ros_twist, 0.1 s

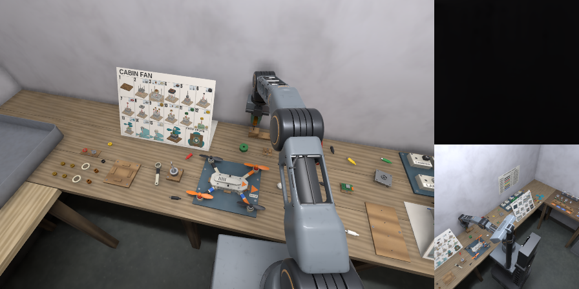R 672 103 108, 0 0 -100, -9 -100 0, 17. Base. Head 8 52. Camera 15 177 748, 61 9 -79, 14 -99 0

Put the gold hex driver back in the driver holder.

twist: {linear: {x: -0.010, y: -0.002, z: -0.035}, angular: {x: 0.00, y: 0.00, z: 0.00}}
gripper: {position: 0.000}
cmd_vel: {linear: {x: 0.000, y: 0.000}, angular: {z: 0.00}}
head: {pan: 0.00, tilt: 0.00}
